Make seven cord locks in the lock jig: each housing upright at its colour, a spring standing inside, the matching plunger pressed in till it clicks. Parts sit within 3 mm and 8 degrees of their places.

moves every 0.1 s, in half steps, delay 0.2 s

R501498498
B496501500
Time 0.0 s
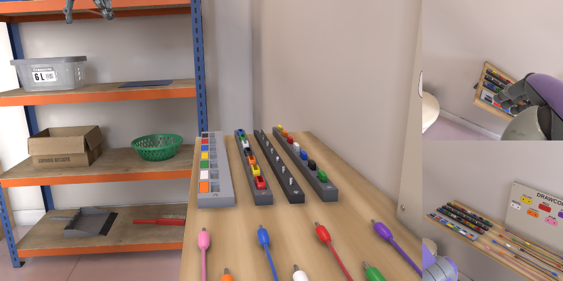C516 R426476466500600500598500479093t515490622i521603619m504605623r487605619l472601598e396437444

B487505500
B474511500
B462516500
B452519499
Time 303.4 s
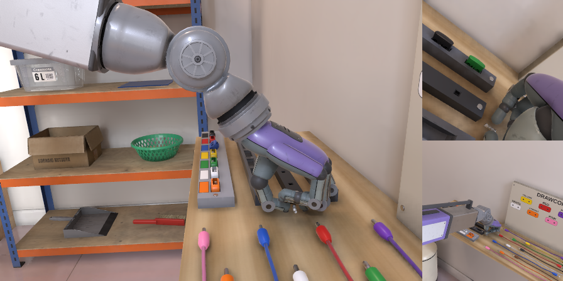C516 R523552345500600500600500490000t518535604i519561604m507537586r491531578l481532571e471493344

R498498499
hold
Ri499501501
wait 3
Rt500504500i501497500
Rt500505500i501496500
Ri501496499
Ri501495499
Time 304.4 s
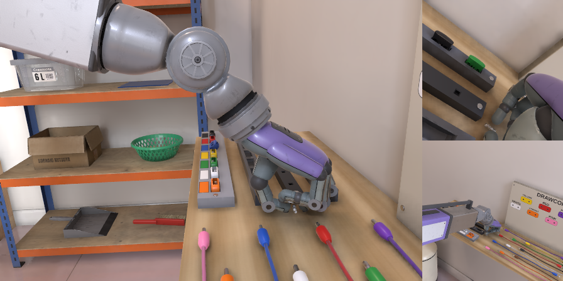C516 R523552345500600500600500490000t518536604i519560604m507537586r491531578l481532571e471493344

Ri500496499
Rt500501500
R498500499t500502500
Rt500499499i500498499m500499500r500500499l501500500
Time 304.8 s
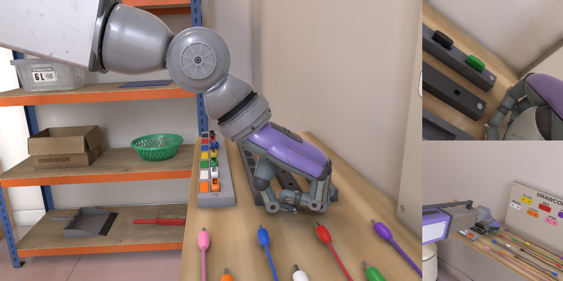C516 R523552345500600500600500490000t518540604i520554603m507537586r491531578l481532571e471493344

R498502499t500500498i501498498m500498497r500499496l501500497
Ri501497498m500498496l502499496
Rt500501499m500498496r500499496
Rm500499496r500499496l501499497
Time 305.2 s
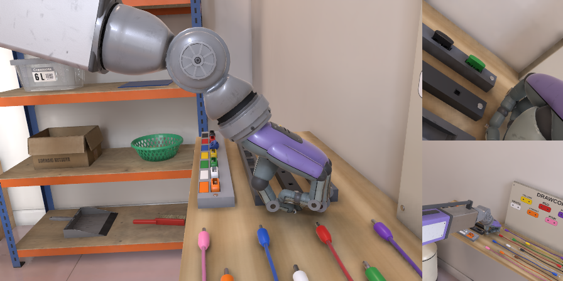C516 R523552345500600500600500490000t518540603i520553602m507536586r492531577l482532570e471494344

Rm500499496r500499496l501500497
hold
hold
hold
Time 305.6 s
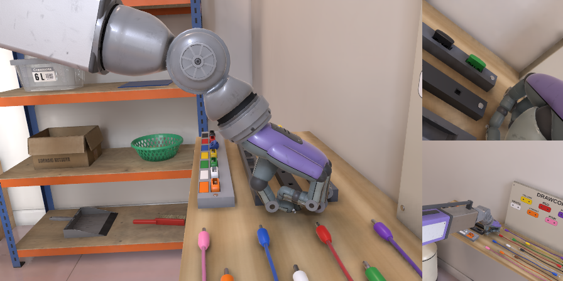C516 R523552345500600500600500490000t518539603i520553602m507534580r492530572l483531564e471494344

R498490499m500500499r500500498
R498484499
R499478497
R497478496
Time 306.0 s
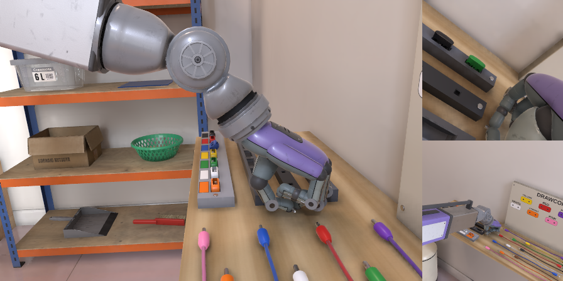C516 R523551345500600500600500490000t518539603i520552602m507534579r492530571l483531564e471493344

R498474499
R498470499
R498464499
R498464499
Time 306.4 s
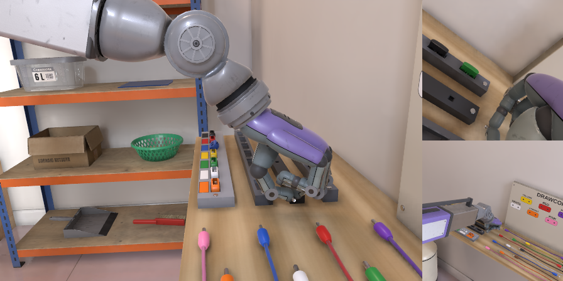C516 R523547345500600500600500490000t518539603i520552602m507534578r492530571l483531563e470490344

R498474499
hold
hold
hold
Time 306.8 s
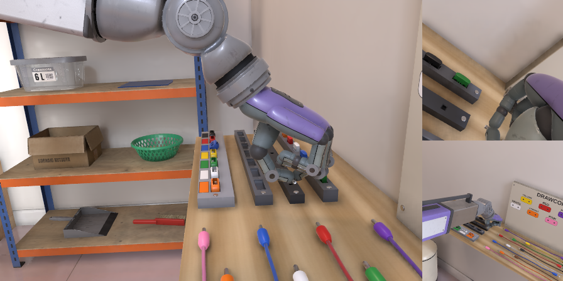C516 R523541345500600500600500490000t518539603i520552602m507534578r492530571l483531563e470485344

R498482499
R498468499498498499500
R492470503487492495500
R484484505475486492500t501503499i500499500
R480492508467482490500
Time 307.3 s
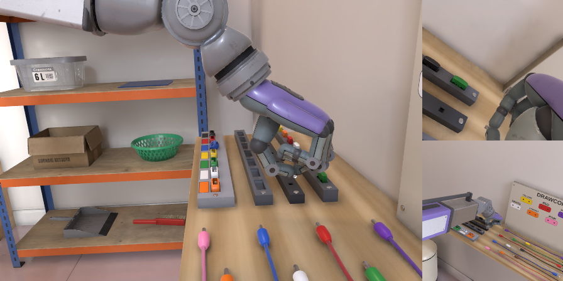C516 R523539345500600500600500491000t518539603i520552602m507534578r492530571l483531563e470482344

R480494508465480489500
R480496508464480490500
R477498509464480490500
R477496509465480489500
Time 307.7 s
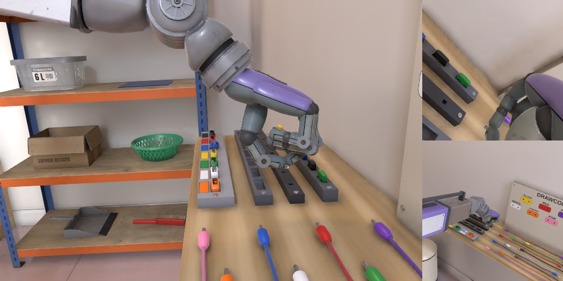C516 R520536346507598481600493502000t518540604i520553603m507534578r492530571l483531563e464482350

R477496509465480489500
R478496507467482490500
R479498510467482490500
R479496510465480489500
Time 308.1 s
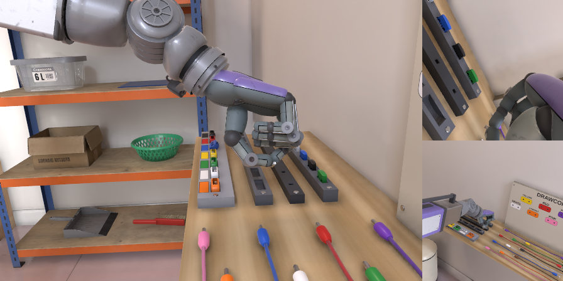C516 R517536347517591462598488516000t518540604i520553603m507534578r492530571l483531563e456485356

R477498509464480490500
R477498509465480489500
R478498507467480490500
R477498509465480489500
